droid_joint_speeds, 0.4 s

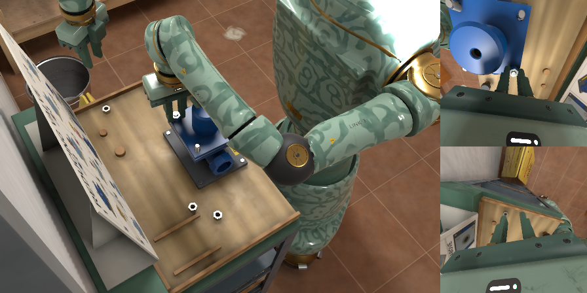R joints 125 42 -108 83 -108 110 -116, 565 -272 146, -1 -1 -100, -87 -49 1, 27. L joints 96 -1 -67 81 139 -146 -141, 481 -49 131, 1 1 -100, 99 -15 0, 16. Torso joints 257. Base. Camera 741 456 898, -33 -43 -84, -83 55 4

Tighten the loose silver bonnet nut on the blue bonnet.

[0.00, 0.00, 0.00, 0.00, 0.00, 0.00, 0.00, 0.76, -0.07, -0.02, 0.10, 0.01, 0.05, -0.17, -0.46, 0.75, 0.000, 0.000, 0.000, 0.000]
